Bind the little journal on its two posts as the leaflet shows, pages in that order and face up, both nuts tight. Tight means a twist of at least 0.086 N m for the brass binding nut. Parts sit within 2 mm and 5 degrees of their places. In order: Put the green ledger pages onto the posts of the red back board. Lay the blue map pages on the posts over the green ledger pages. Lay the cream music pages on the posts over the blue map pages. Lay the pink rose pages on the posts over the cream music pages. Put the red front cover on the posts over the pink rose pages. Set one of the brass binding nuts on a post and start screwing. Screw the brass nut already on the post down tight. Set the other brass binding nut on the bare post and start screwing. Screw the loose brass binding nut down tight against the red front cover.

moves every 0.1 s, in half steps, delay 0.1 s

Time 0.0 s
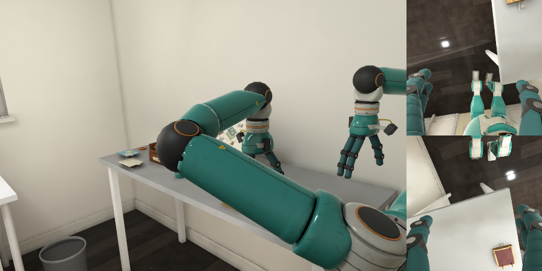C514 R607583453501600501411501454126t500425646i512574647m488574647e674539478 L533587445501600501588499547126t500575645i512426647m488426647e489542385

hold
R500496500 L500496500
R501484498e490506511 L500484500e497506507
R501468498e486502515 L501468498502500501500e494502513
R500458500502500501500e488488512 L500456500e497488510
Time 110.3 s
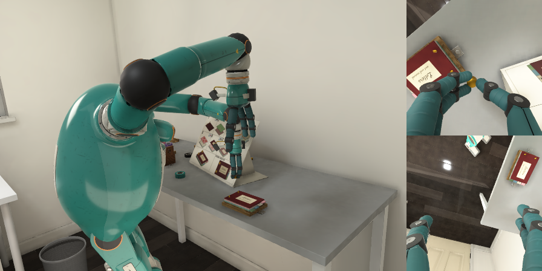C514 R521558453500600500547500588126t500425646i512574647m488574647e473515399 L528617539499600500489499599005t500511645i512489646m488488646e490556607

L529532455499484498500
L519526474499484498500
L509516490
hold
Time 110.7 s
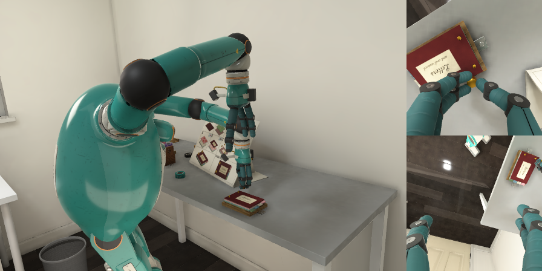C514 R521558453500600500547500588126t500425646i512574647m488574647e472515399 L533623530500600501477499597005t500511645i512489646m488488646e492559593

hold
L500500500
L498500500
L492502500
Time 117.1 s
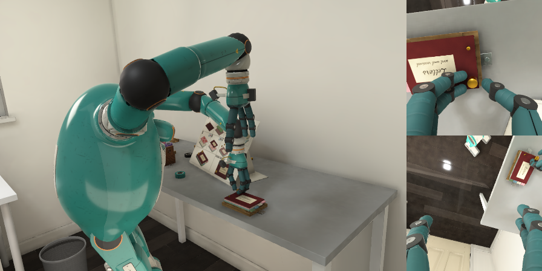C514 R521558453500600500547500588126t500425646i512574647m488574647e472515399 L528627530499600500445500584022t500520645i512481646m488481646e494551594

L500490500500454500500
L499492498500412500500
L499496498500392500500
L499500498502388500500
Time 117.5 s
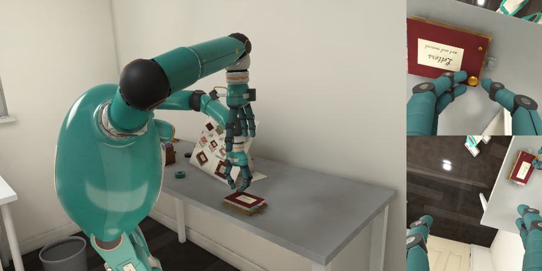C514 R521558453500600500547500588126t500425646i512574647m488574647e472515399 L528625530500600500415500552022t500520645i512481646m488481646e494550594

L500500498502388500500
L501500496500386500500
L501500496500386500500
L500500498502388500500
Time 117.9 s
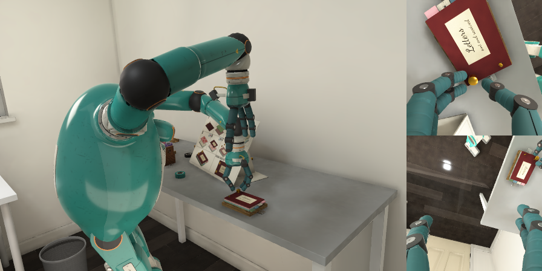C514 R521558453500600500547500588126t500425646i512574647m488574647e472515399 L528625529499600499404499472022t500520645i512481646m488481646e494550594

L502500499502386500500
L502502499500388498500
L502502499500388498500
L504500501500386500500
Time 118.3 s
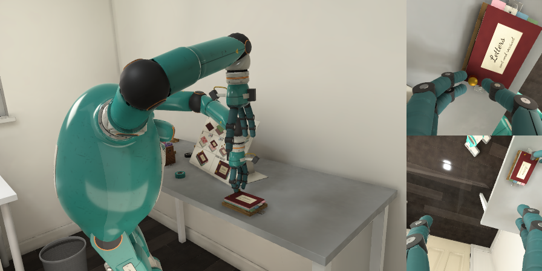C514 R521558453500600500547500588126t500425646i512574647m488574647e472515399 L528625529500600500458500409022t500520645i512481646m488481646e494551594

L504500501502388500500
L502500500502386500500
L500500500500386500500
L501500504500386500500
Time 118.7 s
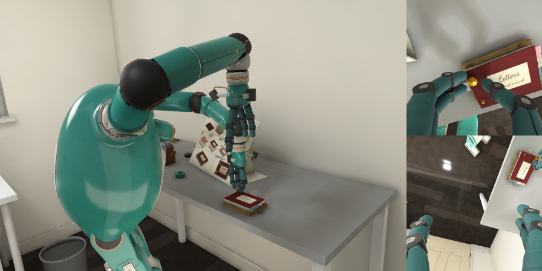C514 R521558453500600500547500588126t500425646i512574647m488574647e472515399 L529625529500600500540500408022t500520645i512481646m488481646e494552593

L501500504500388500500
L501500502502388500500e499512504
L500500502502386500500
L498502501500388500500
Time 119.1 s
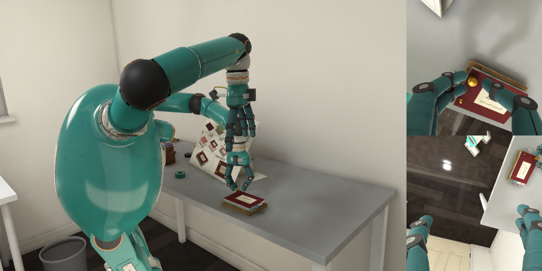C514 R521558453500600500547500588126t500425646i512574647m488574647e472515399 L529625530499600500595501469022t500520645i512481646m488481646e493553594

L499500504500388498500
L497502503502386500500
L498500501502388500500
L498500500500388500500
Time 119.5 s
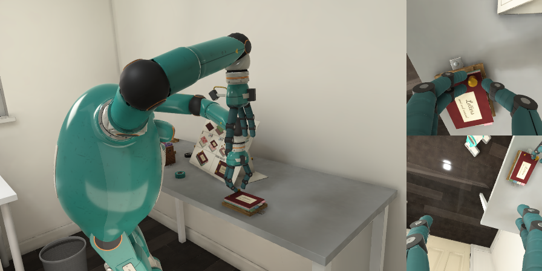C514 R521558453500600500547500588126t500425646i512574647m488574647e472515399 L528625530499600500587501550022t500520645i512481646m488481646e493555595

L496502499500386500500
L496502499500388500500
L498502500502388500500
L498500500502394500500
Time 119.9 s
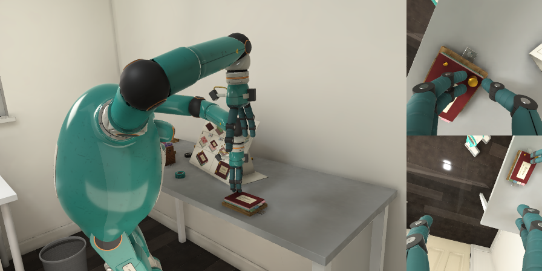C514 R521558453500600500547500588126t500425646i512574647m488574647e472515399 L528625530500600500521500598022t500520645i512481646m488481646e493557596

L499500498500434500500
L499500498500476500500
L500500500500496500500
hold
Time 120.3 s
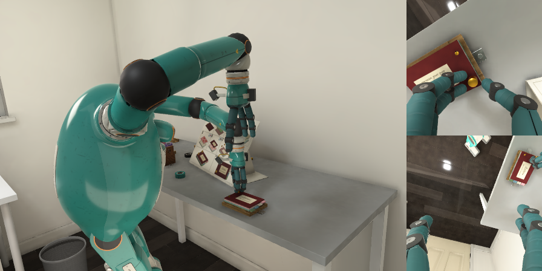C514 R521558453500600500547500588126t500425646i512574647m488574647e472515399 L527625530499600500480500598022t500520645i512481646m488481646e493558595

Lt500496500i500504500m500503500
L500502500t500495500i500505500m500504500
Lt500495500
L500502502t500495500i500505500m500504500
Lt500495500i500505500m500504500
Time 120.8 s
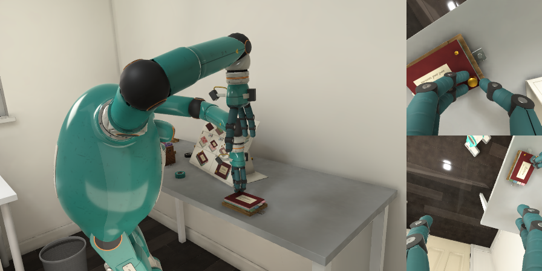C514 R521558453500600500547500588126t500425646i512574647m488574647e472515399 L528625530499600500480500598014t500516645i512485646m488484646e492558595

Lt500495500i500505500m500504500
Lt500495500i500505500m500499500
Lt500500499i500505500m500499500
Li500505500
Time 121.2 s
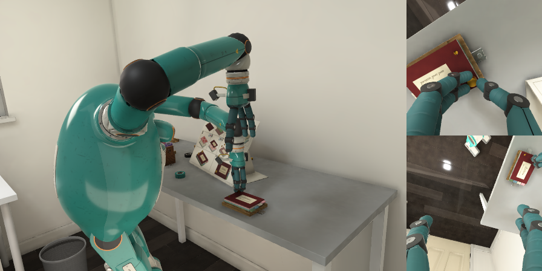C514 R521558453500600500547500588126t500425646i512574647m488574647e472515399 L528626530499600500480500598007t500512646i512490647m488486647e492558596

Lt500497499i500501499m500501500
Lt500488496i500506497m500508498
Lt500481492i500512494m500513495
Li500513494m500514495
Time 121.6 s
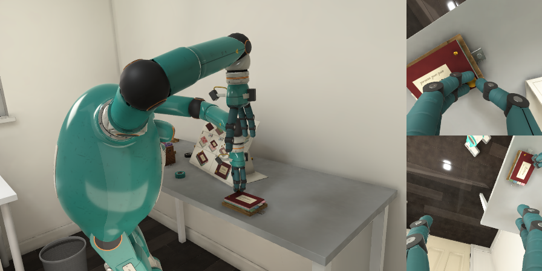C514 R521558453500600500547500588126t500425646i512574647m488574647e472515399 L527625531499600500480500598003t500509645i512493646m488486647e492558596

Lt500486493i500509496
L500506498500508500500m500510496
L502506500500546500500t500490495i500507497
L502508500500588500500t500489494i500507496m500510495
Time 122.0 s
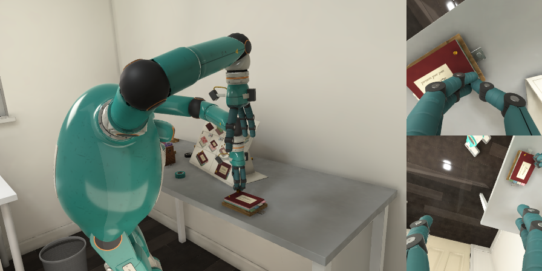C514 R521558453500600500547500588126t500425646i512574647m488574647e473515399 L528625530500600500487500599000t500504643i512497644m488489646e492558596

L502510500500610502500t500488493i500508496m500511495
L502510500500614502500t500487493i500509496m500512495
L502510499500614502500m500513494
L500510498500614500500t500486492i500510495
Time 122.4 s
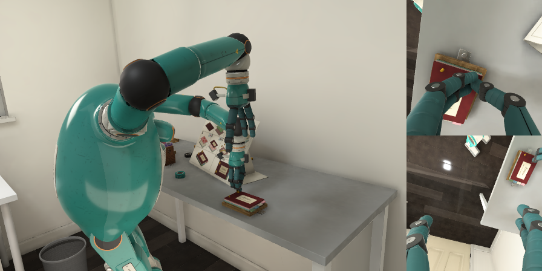C514 R521558453500600500547500588126t500425646i512574647m488574647e473515399 L529625531500600500561500579000t500503643i512497644m488489646e493556595

L500510498500614500500m500514494
L500510498500614502500t500485491i500511494
L498510500500616502500t500484490m500515493
L498510500500616500500
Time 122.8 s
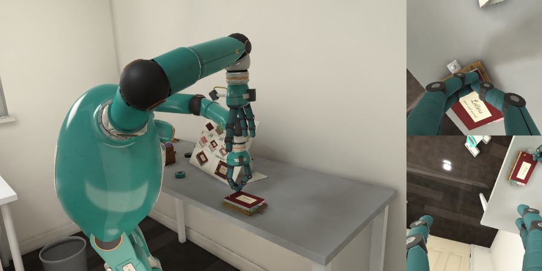C514 R521558453500600500547500588126t500425646i512574647m488574647e473515399 L529625530500600500600500507000t500503642i512498644m488489646e493554594

L498510500500614500500
L498510501500614502500
L496510501501614502500
L496510501502614500500
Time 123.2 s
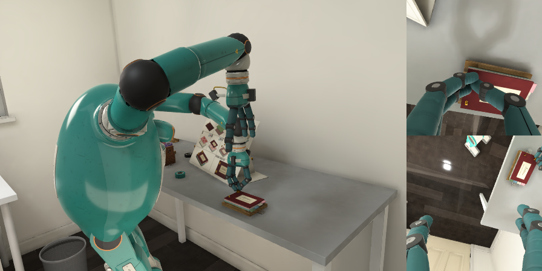C514 R521558453500600500547500588126t500425646i512574647m488574647e472515399 L529625529499600499571500430000t500503642i512498644m488489646e494553594

L497510503500614500500
L497510503500614500500
L497510505500614500500
L497510505500616500500
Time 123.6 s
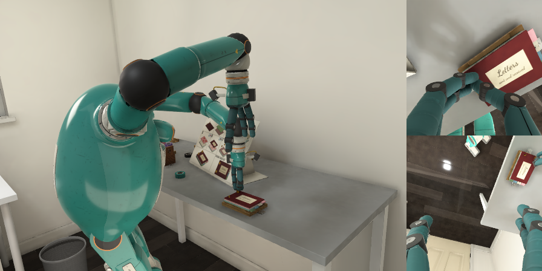C514 R521558453500600500547500588126t500425646i512574647m488574647e472515399 L528625529500600499496499400000t500503642i512498644m488489646e494552593

L499510506500616500500
L499510506500614500500
L499510506500614500500
L501510506500614500500
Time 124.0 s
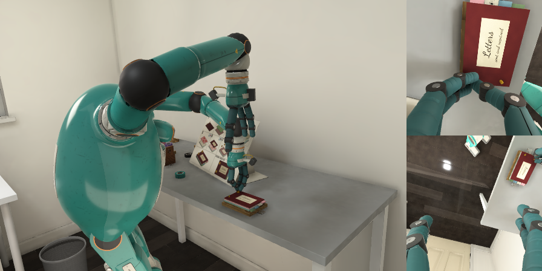C514 R521558453500600500547500588126t500425646i512574647m488574647e472515399 L527625529500600499422499437000t500503642i512498644m488489645e494551594

L501510506500614500500
L501510504500614500500
L503510505500614500500
L503508505500616500500
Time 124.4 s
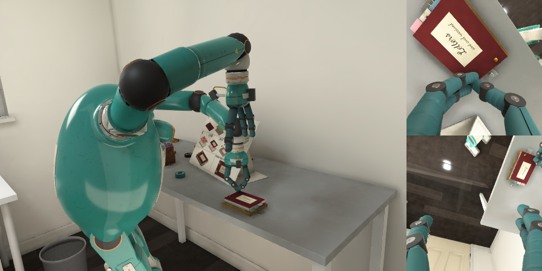C514 R521558453500600500547500588126t500425646i512574647m488574647e472515399 L527625529500600500401500516000t500503642i512498644m488489645e494550594

L503508505500614500500
L503510503500606500500
L501508502500568500500
L502508500
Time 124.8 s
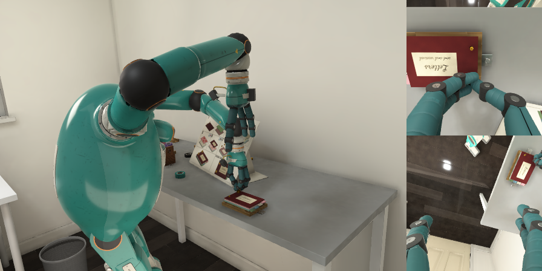C514 R521558453500600500547500588126t500425646i512574647m488574647e472515399 L527625530500600500441500581000t500503642i512498644m488489645e494550594

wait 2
L502506500t500486492i500508496m500513494
L502502500t500498498i500498500m500505498
Lt500512502i500487502m500496500
L500500500t500517503i500484503m500492501
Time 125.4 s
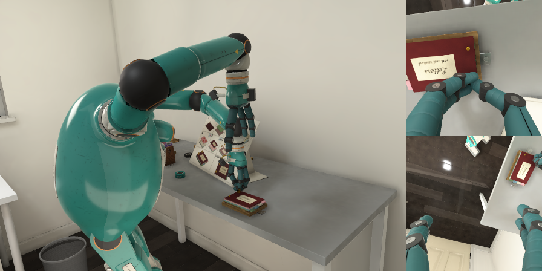C514 R521558453500600500547500588126t500425646i512574647m488574647e472515399 L528625530500600500445500583000t500503642i512498644m488489645e494549594

Li500483503m500490502
L500498500500494500500t500510502m500493501
L500500500500454500500t500503501i500496501m500498501
L500500498500412500500
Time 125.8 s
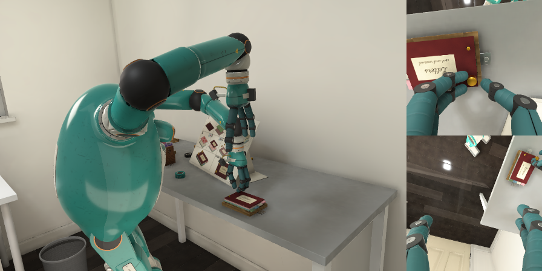C514 R521558453500600500547500588126t500425646i512574647m488574647e472515399 L528625530500600500443500583021t500519645i512481647m488481647e494549595

L499502498500392500500i500501500
L499502496500388500500
L501502496500386500500
L502500499500386500500
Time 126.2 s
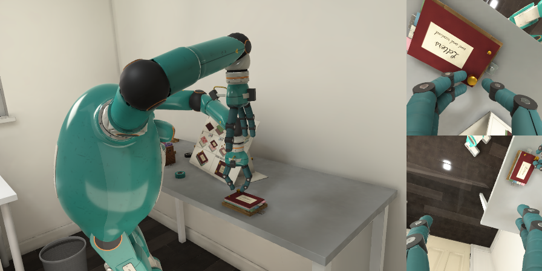C514 R521558453500600500547500588126t500425646i512574647m488574647e472515399 L527625530500600500403500524022t500520646i512481647m488481647e494550594

L500500498500386500500
L502500499500386500500
L502500499502386500500
L502500499502386500500
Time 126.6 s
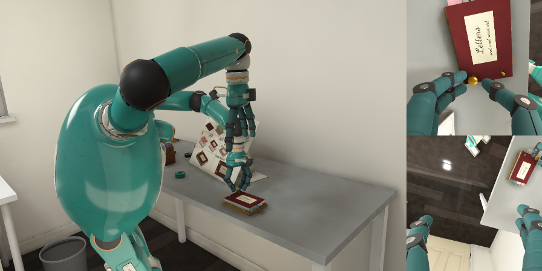C514 R521558453500600500547500588126t500425646i512574647m488574647e472515399 L528625529500600499418500443022t500520646i512481647m488481647e494550594

L502502500500388500500
L502502500500386500500
L502500500500386500500
L502500500502388500500
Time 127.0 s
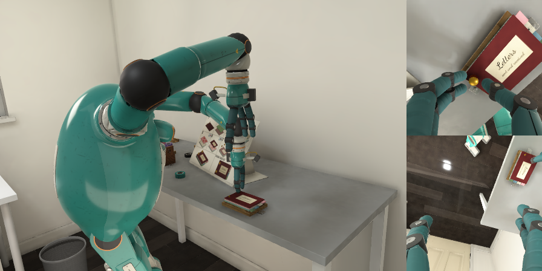C514 R521558453500600500547500588126t500425646i512574647m488574647e472515399 L528625529499600500488500401022t500520646i512481647m488481647e494551594

L501502502502388500500
L501502502500386500500
L499500504500388500500
L499500504502388500500
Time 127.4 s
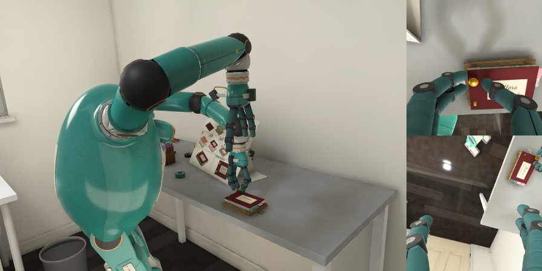C514 R521558453500600500547500588126t500425646i512574647m488574647e472515399 L529625530499600500567500425022t500520646i512481647m488481647e494552594

L500500502502388500500
L500502502502388500500
L499502504502386499500
L497502503500386498500
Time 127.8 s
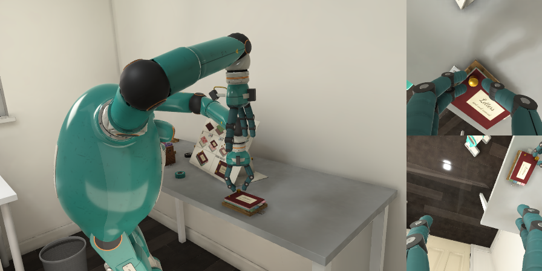C514 R521558453500600500547500588126t500425646i512574647m488574647e472515399 L529625530499600500600501499022t500520646i512481647m488481647e493553595

L498500501500388500500
L498500500500388500500
L496502499500388500500
L496502499500388500500
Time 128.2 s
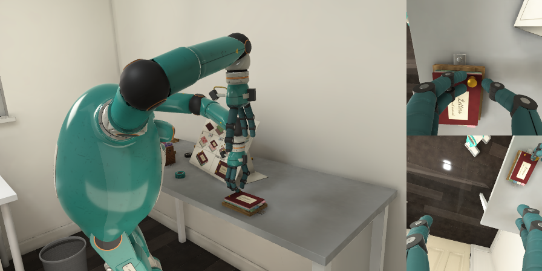C514 R521558453500600500547500588126t500425646i512574647m488574647e472515399 L528625531500600500567500575022t500520646i512481647m488481647e493554595

L498502500502386500500
L499502498502394500500
L499500498500434500500
L498500500500476500500
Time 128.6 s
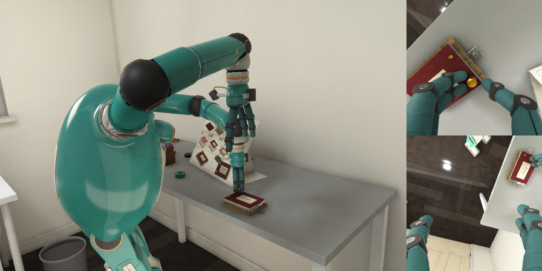C514 R521558453500600500547500588126t500425646i512574647m488574647e472515399 L528626530500600500490500600022t500520646i512481647m488481647e493556595

L500500500500496500500
hold
Lt500495500i500505500m500505500
Lt500494500m500506500
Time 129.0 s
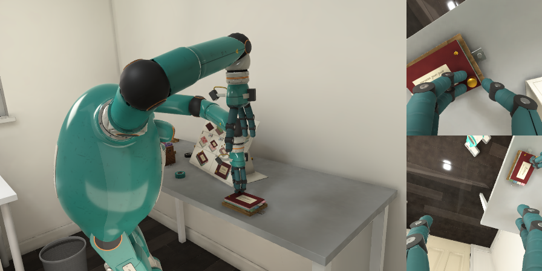C514 R521558453500600500547500588126t500425646i512574647m488574647e472515399 L528626530500600500480500598022t500520646i512481647m488481647e493556595

L502502499t500494500i500505500m500506500
Lt500494500i500506500m500506500
Lt500494500i500506500m500507500
Lt500499500i500506500m500502500
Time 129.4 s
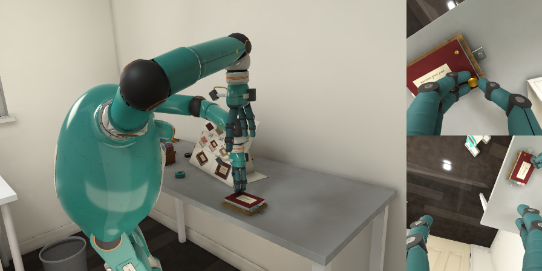C514 R521558453500600500547500588126t500425646i512574647m488574647e472515399 L528626530500600500480500598009t500513646i512487647m488487648e493556595

Li500506500m500501499
Lt500493497i500504498m500507497
Lt500483492i500509495m500514494
Lt500480490i500511494m500517493
hold
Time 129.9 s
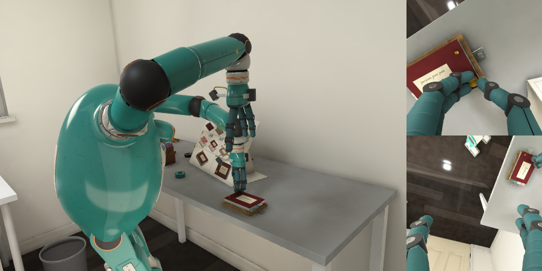C514 R521558453500600500547500588126t500425646i512574647m488574647e472515399 L528626530500600500480500598004t500512646i512492646m488489647e493556595

Lt500485493i500506498m500517493
Li500507497m500514494
Lt500487493i500508496
L500506500500508500500m500515493
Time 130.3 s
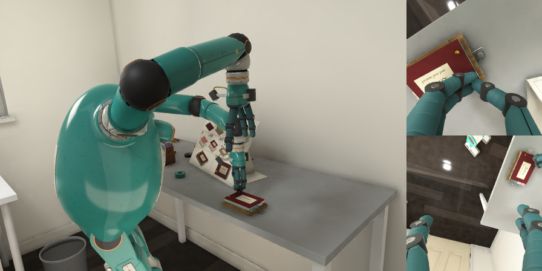C514 R521558453500600500547500588126t500425646i512574647m488574647e473515399 L528625530500600500480500598000t500505643i512497644m488492646e493556595

L501506502500546500500t500486492i500509495
L501508502500588502500t500485492m500516492
L501510502500608502500
L503510503498616500500t500484491i500511495m500517492
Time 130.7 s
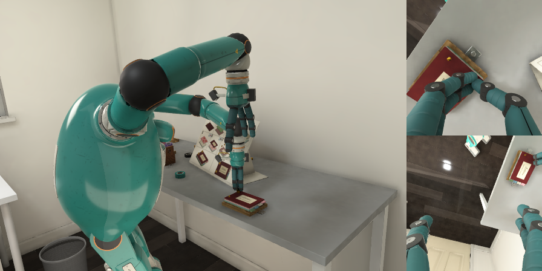C514 R521558453500600500547500588126t500425646i512574647m488574647e473515399 L528625530500600500523500597000t500505643i512497644m488492646e493555595

L504510501498616500500t500483490i500511494m500518491
L504510501500614500500
L502510500502614500500
L502510500500614500500
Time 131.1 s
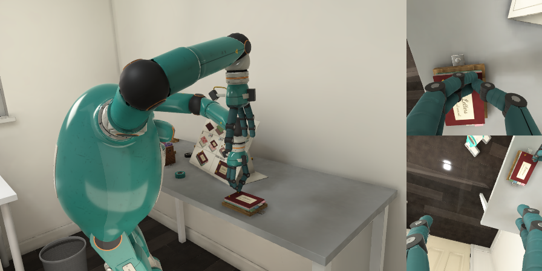C514 R521558453500600500547500588126t500425646i512574647m488574647e473515399 L529625530500600499588500547000t500505643i512497644m488492646e493554595

L502510500500614502500
L502510500500614500500
L500510500500614500500
L500510500500614500500
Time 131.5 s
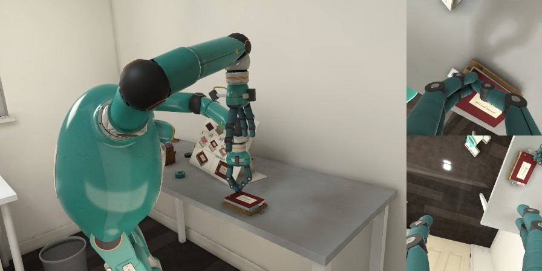C514 R521558453500600500547500588126t500425646i512574647m488574647e473515399 L529625530500600499594500465000t500505643i512497644m488491646e494553594

L500510500502614500500
L498510500500614500500
L498510500500614500500
L498510501500614500500
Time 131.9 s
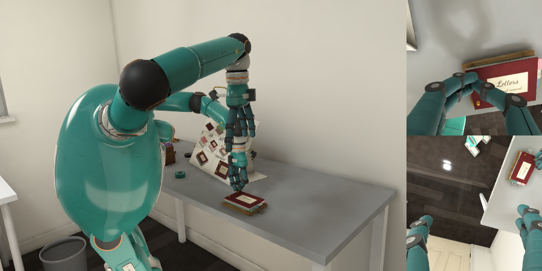C514 R521558453500600500547500588126t500425646i512574647m488574647e473515399 L529625529500600499537499407000t500505643i512497644m488491646e494552593

L498510501500616500500
L498510501500614500500
L498510501500614500500
L497510503500616500500
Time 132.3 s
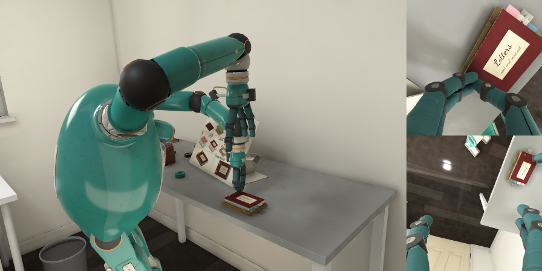C514 R521558453500600500547500588126t500425646i512574647m488574647e472515399 L528625529500600500455499411000t500505643i512497644m488491646e494551593

L499510504500614500500
L499510504500614500500
L499510504500616500500
L499510504500616500500
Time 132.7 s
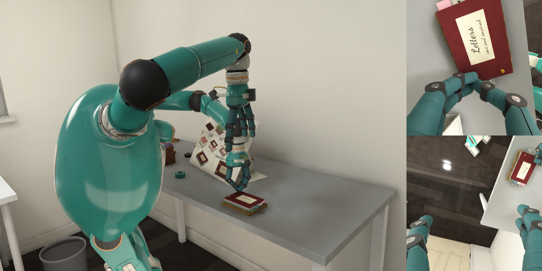C514 R521558453500600500547500588126t500425646i512574647m488574647e472515399 L528625529500600500403500475000t500505643i512497644m488492646e494550594

L501510504500614502500
L501510504500614502500
L501510504500614500500
L501510504500608500500
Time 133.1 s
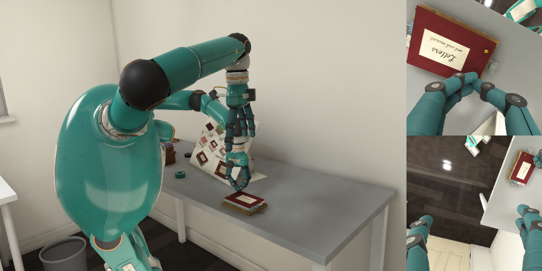C514 R521558453500600500547500588126t500425646i512574647m488574647e472515399 L528625530500600500416500555000t500505643i512497644m488492646e494550594

L501510504500568500500
hold
L501510502500504502500
hold
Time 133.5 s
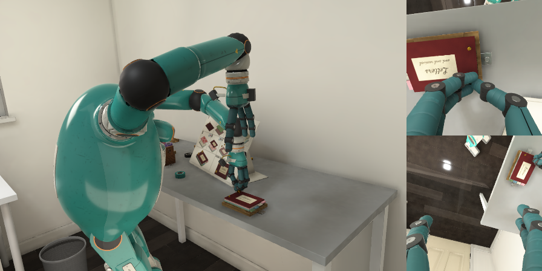C514 R521558453500600500547500588126t500425646i512574647m488574647e472515399 L528625530500600500445500584000t500505643i512497644m488492646e494549594

hold
L500506502
L500502502t500490494i500504497m500512494
Lt500504500i500493501m500499498
L500500502t500514503i500485503m500491500
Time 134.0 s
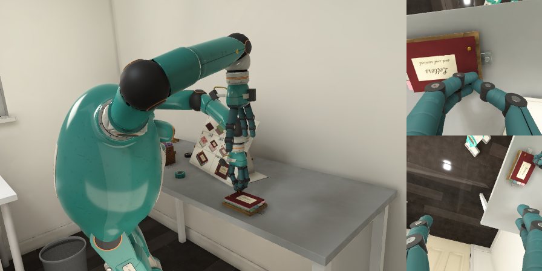C514 R521558453500600500547500588126t500425646i512574647m488574647e472515399 L528625530499600500445500584000t500505643i512497644m488491646e494549594

L501498502t500517503i500483503m500489500
L501498502500494500500t500514503i500485503m500489502
L500500500500454500500t500506501i500494501m500495501
L499502498500412500500t500501500i500499500
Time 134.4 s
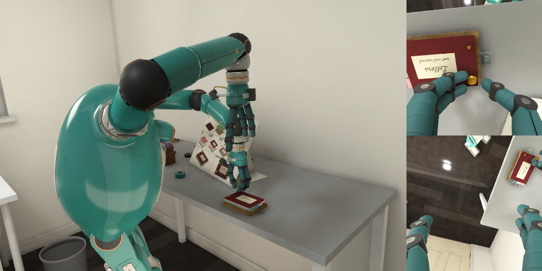C514 R521558453500600500547500588126t500425646i512574647m488574647e472515399 L528625530500600500440500580022t500520645i512481647m488481647e494549594

L499504496500390500500m500501500
L499502496502388500500
L501500496502386500500
L501500496500386500500
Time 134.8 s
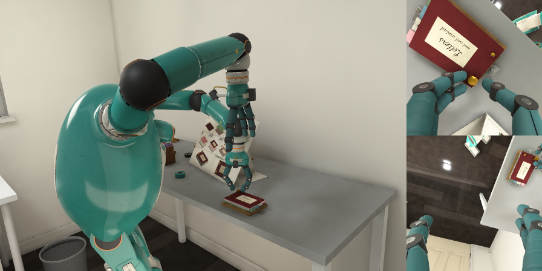C514 R521558453500600500547500588126t500425646i512574647m488574647e472515399 L528625530499600500401499513023t500521645i512481647m488481647e494550594

L500502498500388500500
L502502500500386500500
L502500499502386500500
L502500499502386500500
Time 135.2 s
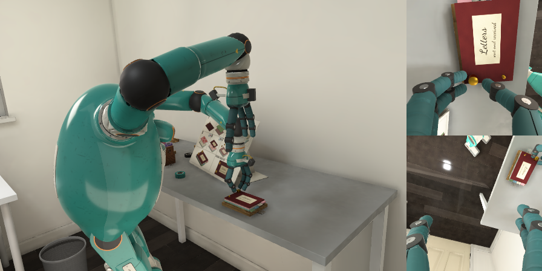C514 R521558453500600500547500588126t500425646i512574647m488574647e472515399 L528625529499600499425499434022t500521645i512481647m488481647e494550594

L502500499502388499500
L502500500500388498500
L501500502500388500500
L503502503500388500500
